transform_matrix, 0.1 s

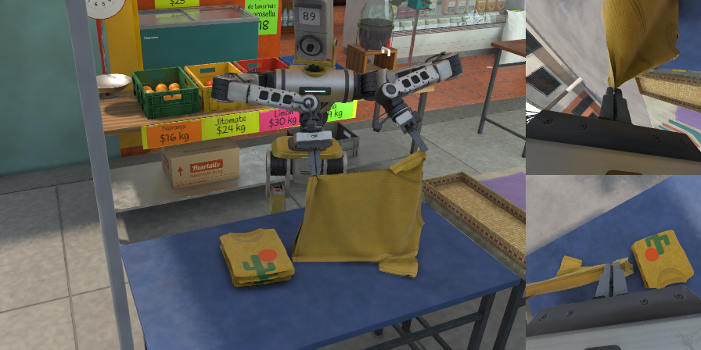R 536 -33 330, 52 9 -85, 13 -99 -2, 3. L 481 308 388, 57 52 -64, -82 31 -48, 3. Base. Camera 1948 -224 1091, -88 2 -48, 1 100 2
right matrix: 0.842 0.132 0.523 0.536 0.101 -0.991 0.088 -0.033 0.530 -0.021 -0.848 0.330; gripper: 0.003
left matrix: 0.055 -0.823 0.566 0.481 -0.797 0.305 0.522 0.308 -0.602 -0.480 -0.639 0.388; gripper: 0.003
base: 0.000 0.000 0.000

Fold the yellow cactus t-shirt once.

right matrix: 0.842 0.133 0.523 0.537 0.102 -0.991 0.088 -0.033 0.530 -0.021 -0.848 0.330; gripper: 0.000
left matrix: 0.055 -0.823 0.565 0.481 -0.796 0.305 0.522 0.308 -0.602 -0.479 -0.638 0.388
